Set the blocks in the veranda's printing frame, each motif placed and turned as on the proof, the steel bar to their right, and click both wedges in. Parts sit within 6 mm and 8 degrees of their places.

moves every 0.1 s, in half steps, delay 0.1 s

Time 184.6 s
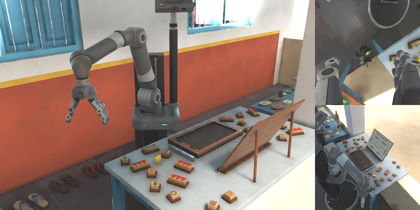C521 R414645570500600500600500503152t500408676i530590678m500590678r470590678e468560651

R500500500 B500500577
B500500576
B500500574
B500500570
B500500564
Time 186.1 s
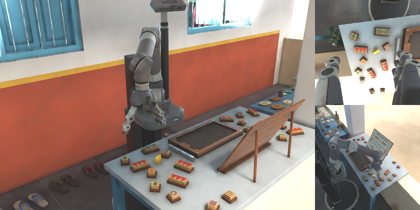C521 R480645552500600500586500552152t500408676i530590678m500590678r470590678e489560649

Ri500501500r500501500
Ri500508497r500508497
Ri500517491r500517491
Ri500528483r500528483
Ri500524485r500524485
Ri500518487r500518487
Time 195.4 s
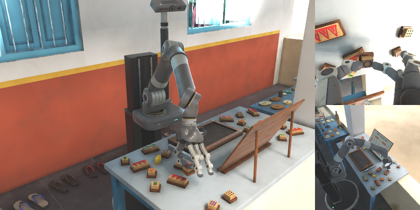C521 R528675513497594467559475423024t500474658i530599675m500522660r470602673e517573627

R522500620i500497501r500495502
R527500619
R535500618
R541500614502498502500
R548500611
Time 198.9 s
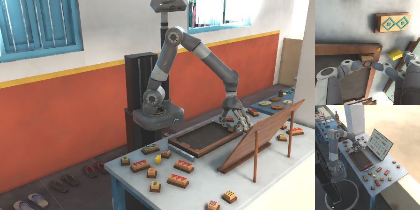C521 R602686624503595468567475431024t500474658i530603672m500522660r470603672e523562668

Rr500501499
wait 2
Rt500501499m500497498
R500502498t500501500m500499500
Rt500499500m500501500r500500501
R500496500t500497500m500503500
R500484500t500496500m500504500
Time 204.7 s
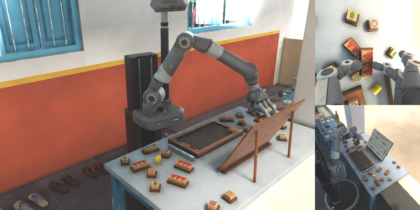C521 R643675636532594489543475413024t500475658i530595676m500522660r470596676e534568664

R383500472502486502500
R384500462501486504500
R389502453501486504500
R396500446502488502500
R405500443502488502500
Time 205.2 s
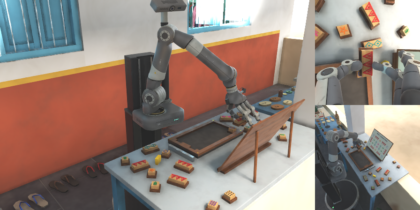C521 R611675628532594493555476420024t500475658i530594676m500522660r470595676e510559665

R418500447502488502500
R438500453502490502500
R456508464500494502500
R473520476
R485520488500498502500
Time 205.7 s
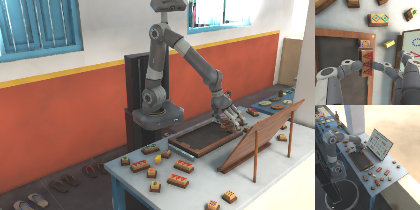C521 R591676615533594497563476426024t500475658i530594676m500522660r470595676e501557667

R493512495
R498504498
hold
hold
hold
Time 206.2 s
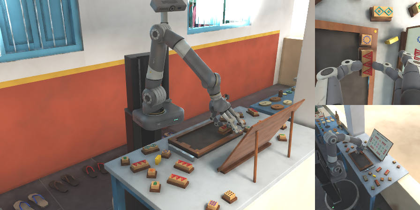C521 R589679613532595497563476426024t500475658i530594676m500522660r470595676e502558666

R500516502498506500500
R502530502496512499500
R502528502496508499500
R500520500
R502516498
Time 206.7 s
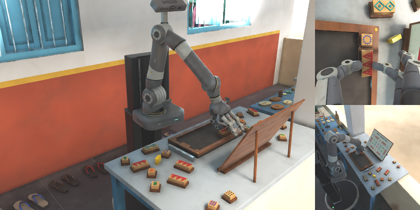C521 R589684614532595494559475424024t500475658i530594676m500522660r470595676e504558665

R504516497
hold
hold
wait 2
R500502500t500503499m500495498
Rt500501500m500499500
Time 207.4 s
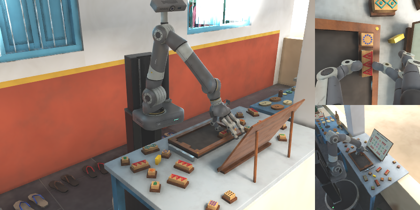C521 R589687613532595494559475424024t500475658i530594676m500522660r470595676e506558663

Rt500498500m500502500
R500496498t500497500m500503500
R500484498t500496500m500504500
R502470500
R509460507500498500500i500509496m500502500r500508496
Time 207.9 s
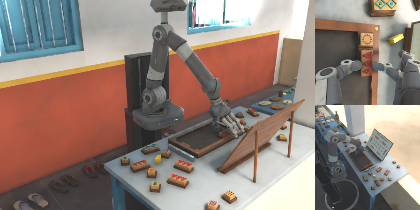C521 R590685613532594493559475424029t500472658i530594676m500525661r470595676e505558664

R520460513498496502500i500519490r500516491
R538474521497492504500i500520489r500517491
R555490529497486506500t500501500i500517489m500500499r500516490
R571500540497482506500t500501500i500512490r500513491
R586502548495478505500i500509492r500511491
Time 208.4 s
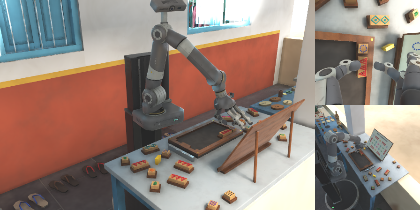C521 R597677618530595494565475428032t500471658i530615665m500526661r470612667e506558665

R598500555493476507500r500508493
R603500556493476507500i500504497r500505496
R605500558493474505500
R603500558491474505500i500501499
R597500557492476503500
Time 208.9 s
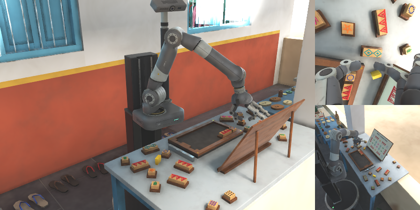C521 R624678632525597495581476446031t500471658i530625657m500526660r470625657e524564661

R590500552494478503500
R575506540494480503500
R560514532494484501500
R539524523496490499500
R524528515498494498500
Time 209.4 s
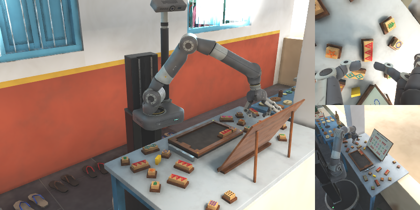C521 R647679645521597493591478466031t500471658i530625657m500526660r470625657e542573661

R511520506
R502508502
R498500500
hold
hold
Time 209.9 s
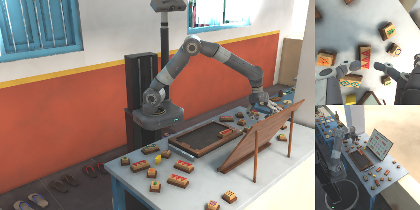C521 R651684647522597492592477468031t500471658i530625657m500526660r470625657e546575661

R500500500
R500504500
R498520500
R498534498
R498530498
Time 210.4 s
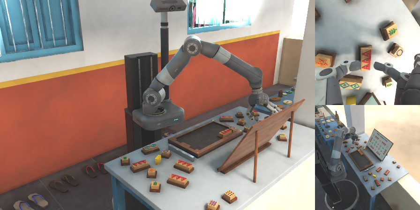C521 R651687647522597493592477468031t500471658i530625657m500526660r470625657e546576661

R500520500t500504500m500496500
R500510500t500505500m500495500
hold
Rt500504500m500495500
Rt500500499i500499501m500497499
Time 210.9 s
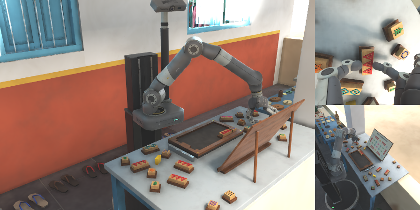C521 R651690647522597493592476468025t500475658i530625657m500523660r470625657e548577660

Rt500501498i500495504m500495497r500497503
R500498500i500494505r500495505
R498484500t500504498i500493506m500494498r500494505
R498468500i500493505r500493505
R490452499500496500500i500492506m500493498r500494504
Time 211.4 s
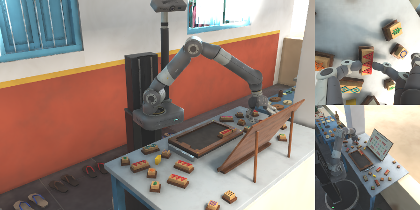C521 R650688647522597493592476468025t500474658i530618662m500522660r470618663e548576660

R480442495500490502500t500505498i500492506m500492497r500496503
R465444493500482500500t500506498i500492505m500491496r500499501
R447458489500476500500i500492505r500500499
R429478486500466500500i500492505m500490496r500499500
R416494483500458502500i500492505
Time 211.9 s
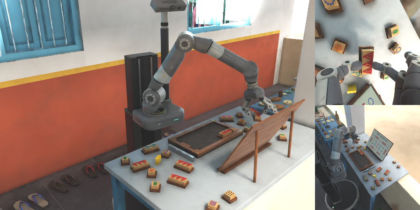C521 R641675645524597496596476484024t500474658i530607670m500522660r470609669e536569660

R404500481502454502500i500492504r500493504
R400500481502450502500i500493504r500492505
R398500480500448502500
R400500481502450502500i500496502r500495503
R404500481502452502500
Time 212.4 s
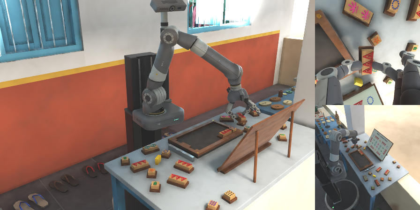C521 R614675640523597506593476530024t500474658i530597676m500522661r470601674e516561660

R410500482502456502500
R423500486502462502500
R441502488500470502500
R461512491500480502500
R476522495502488502500
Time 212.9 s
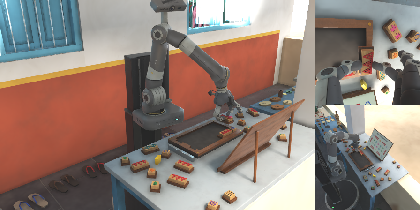C521 R593675637519597514576476560024t500474658i530594677m500522661r470599675e504558665

R488520498
R496510497
hold
hold
hold
hold
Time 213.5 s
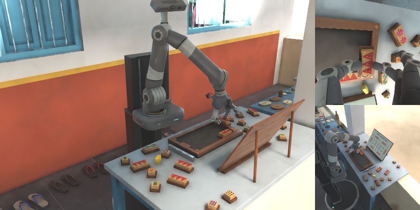C521 R590679636518597516574476563024t500474658i530594677m500522661r470599675e504558664

R500514500502498498500
R500530500505498495500
R498530498
R498520500
R504514501
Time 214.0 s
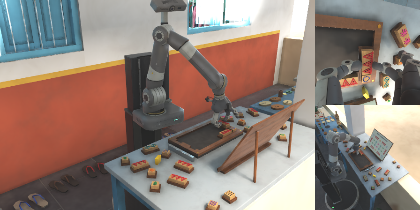C521 R590684636520596518573473563024t500474658i530594677m500522661r470599675e506559661

R506514499
R504510499
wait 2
Rt500504498m500492496
Rt500502500m500497499
Rt500499500m500501500
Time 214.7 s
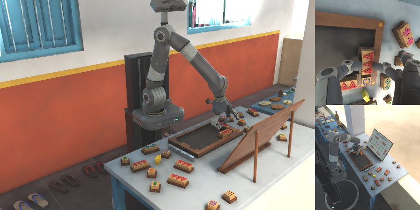C521 R591687636520596518573473563024t500474658i530594677m500522661r470599675e508559659

R500496498t500498500m500502500
R500484498t500496500m500504500
R502472502502500500500t500496500m500504500
R507462507t500498500i500514493m500504500r500511493
R517458510500498500500i500519489r500515491
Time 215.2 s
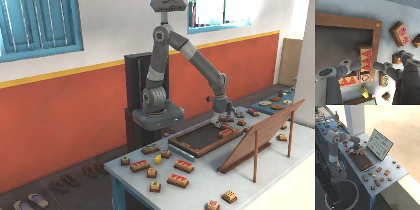C521 R592682636520596518573473563031t500471658i530595676m500525661r470599675e507559661

R532474520500494502500i500523486m500501499r500515490
R546492530500490502500i500515489m500500499r500513490
R563502539498488502500i500512491r500510491
R572500548498486502500i500506495r500512490e549514484
R578500553498486500500i500505496
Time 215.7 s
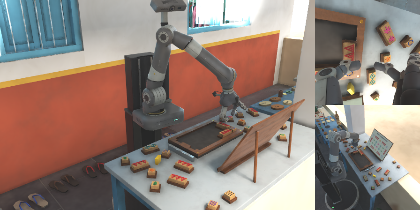C521 R604677644517597519568475569033t500471658i530619662m500527660r470615665e510560659

R578502553498486500500i500504496
R567506543498488500500r500503497
R552514533498490500500
R533522523r500501499
R520526515500496498500r500503497
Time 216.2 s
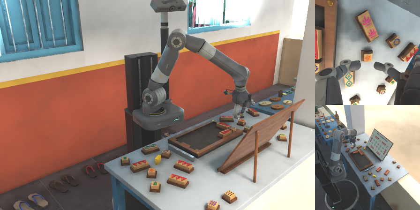C521 R622680656513597519560477577033t500471658i530624657m500527660r470622660e525565655

R509520505r500504496
R504510503
R500502500
Rr500504496
hold
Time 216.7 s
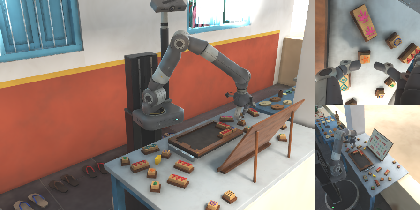C521 R624684657514597519559477577033t500471658i530624657m500527660r470622660e529567654

hold
R498518500
R498536500
R498534500500498500500
R500520500t500504500m500496500r500503497
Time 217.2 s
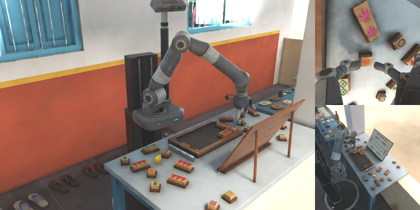C521 R624689657514597519559476577033t500471658i530624657m500527660r470622660e531568653

R500508500
R500504500t500502499i500498502m500497499r500502498
Rt500502500i500501500m500497500r500503497
Rt500503500m500500501
Rr500504496
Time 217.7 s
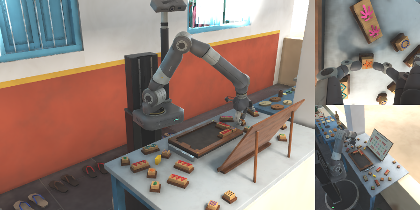C521 R624691657514597519558476578026t500474658i530625657m500523660r470620661e532569652

R500496500t500500499i500499501m500498499
R500484500t500501498i500498502m500494497r500502498
R498470500500502500500i500496504m500495497r500499500
R491452493500508500500t500503499i500494505m500494498r500498502
R484440482500516500500t500504498i500493506m500494498r500497502
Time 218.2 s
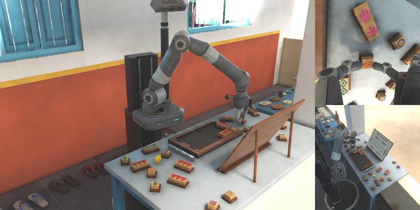C521 R624686657514597519559476577025t500474658i530622660m500522660r470617664e530568653

R470446468500530500500t500505498i500493506m500493498r500498502
R458460452500544502500i500492506m500492497r500497502
R444478436500560502500t500506498m500491496r500497502
R431494424500572500500i500495504r500497502
R423500415500580500500i500495503r500495504
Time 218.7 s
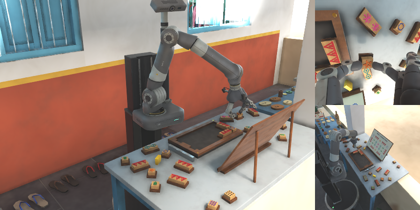C521 R612675644521597511586477546025t500474658i530611668m500522660r470611668e516561660

R419500411500584502500
R419500409500586502500
R421500411500586502500i500503498r500499500
R425500413498582502500
R430500418498576502500
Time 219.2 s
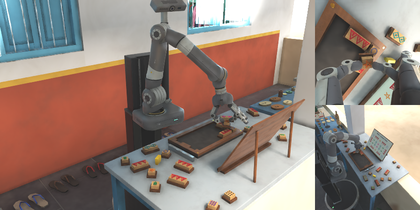C521 R590675619522597493592477468024t500475658i530602674m500522660r470604673e503558667

R441500432498564502500
R453502447498550502500
R469512464500534502500
R483520478500520502500
R493518489498510502500
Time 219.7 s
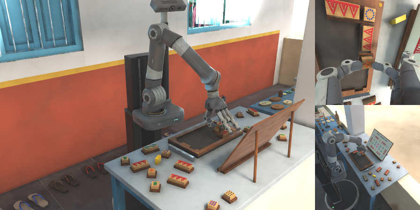C521 R577677603516597484565477428024t500475658i530604673m500522660r470601674e500557667

R497508496
R498502500
R500502500
hold
hold
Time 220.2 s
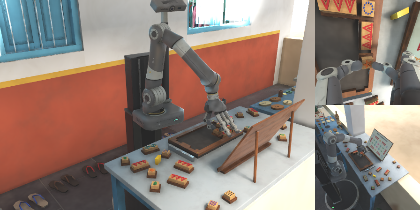C521 R576679602515597482563477426024t500475658i530604673m500522660r470601674e501557666

R500516500496500497500
R500530502493498495500
R500528502
R500520500
R504518499
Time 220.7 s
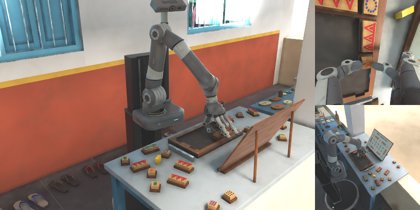C521 R576684603517596479564473428024t500475658i530604673m500522660r470601674e502558666

R506516499
R504508501
hold
hold
R500502500t500503499i500502499m500495498r500504498
Rt500501500i500501500m500499500r500501500
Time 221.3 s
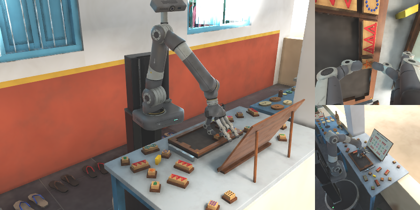C521 R577687603517596479563473428024t500475658i530604673m500522660r470601674e504558664

Rt500498500m500502500
R500496500t500497500m500503500
R502484500t500496500m500504500
R502470500i500502499r500503498
R510460503500496500500t500499500i500509494r500509494
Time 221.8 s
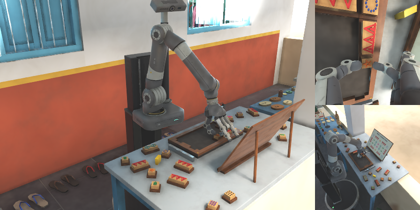C521 R577685602517596479563473428029t500472658i530604673m500525660r470600675e503558664

R521456507500492500500i500515489r500514491
R538474515500484500500i500511492r500520486
R558492522500474500500r500516488
R577500528502466502500i500505496r500508493
R592500535502460502500i500505496r500507494
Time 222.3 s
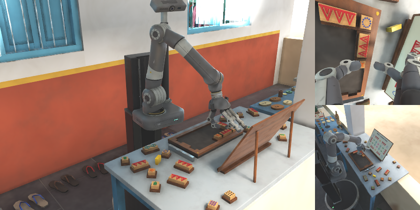C521 R586677606520596481572473436032t500471658i530614666m500526661r470616664e503558666

R602502540502456500500i500505496r500507494
R609500543502452498500i500505496
R612500541500452500500i500505496
R612500541500452500500i500505496
R611500543502452498500i500505495
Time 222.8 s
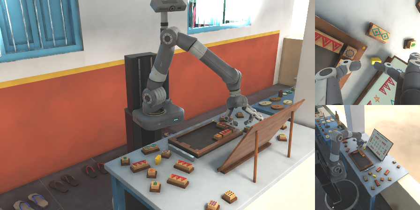C521 R614677617523597492593475472032t500471658i530619662m500526661r470624657e518563656

R611500543502452498500i500505496
R612500541500452498500i500504496
R611500543500452498500i500503497
R611500543500452500500i500505496
R612500541500452500500i500503497
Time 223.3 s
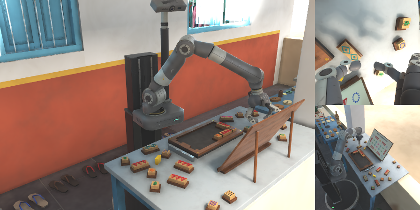C521 R646678629524597504595476518032t500471658i530621660m500526661r470624657e539575646

R604500538500456498500
R592500535500462498500i500504496
R579504531500466498500i500503497
R569512525500472498500
R548522517500480498500
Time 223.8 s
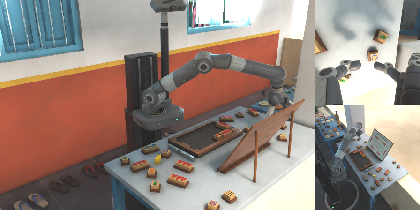C521 R673678640519597513581477554032t500471658i530620661m500526661r470624657e563597643

R529528510498488498500i500503497
R516520504498494498500
R506510501i500503497
Ri500503497
Ri500506494
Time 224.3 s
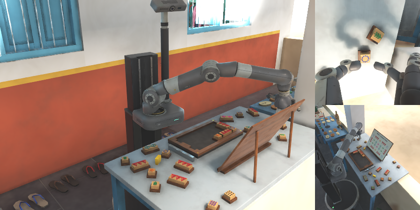C521 R681684642517597515574477563032t500471658i530619662m500526661r470624657e571608645

hold
hold
R498520500
R498538500
R498534500
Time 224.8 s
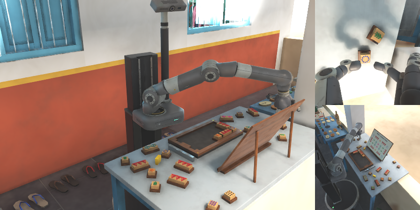C521 R680685642518597515574477563032t500471658i530619662m500526661r470624657e571608645

R500518500t500504500m500495500
R498508500t500505500
Rt500505500m500494500
Rt500501500m500499500
Rt500500499i500505496m500496498r500499501
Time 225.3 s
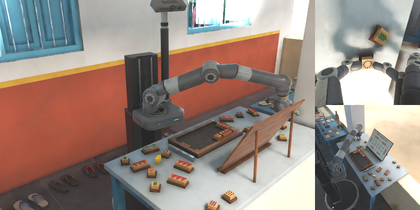C521 R680691643518597515574477563026t500474658i530619662m500523661r470624657e571609644

Rt500501498i500502498m500494497r500494505
R500496500i500499500r500493506
R500484500t500503498i500498502r500492506
R498470500i500499501m500495498r500492506
R488452500t500504499i500499500m500494498r500492506
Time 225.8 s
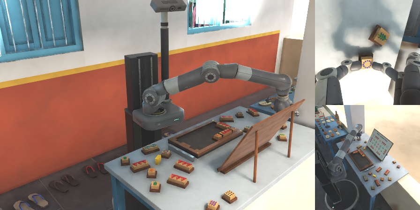C521 R680689642518597515574477563025t500474658i530615665m500522660r470618662e571609644

R476442501t500505498i500498501m500493497r500492505
R457444502i500496503m500492497r500492505
R437458504t500506498i500492505m500491496r500492505
R417476505i500492505r500492505
R400492507r500492505
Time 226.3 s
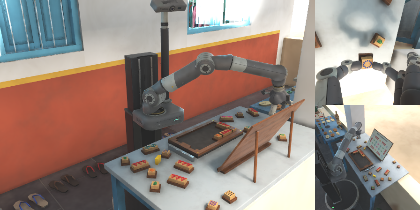C521 R671676643518597514574477563024t500474658i530612667m500522660r470606670e561595644

R386498507i500493504r500493503
R380498506i500493504
R376498506502498502500
R376500508i500495502r500497501
R376500508
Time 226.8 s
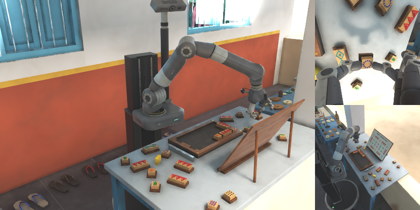C521 R640675645519597515573476563024t500474658i530600674m500522660r470597675e535573645

R376498508i500497501
R376498508i500497501
R378500508
R382500506
R390498508
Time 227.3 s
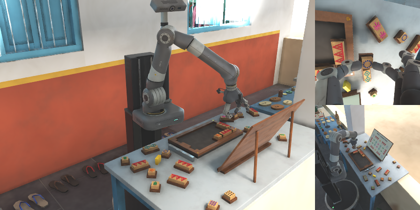C521 R605675647519597515573476564024t500474658i530595676m500522660r470595676e509560660

R408498506
R427500504
R451510502
R469520502
R486518500
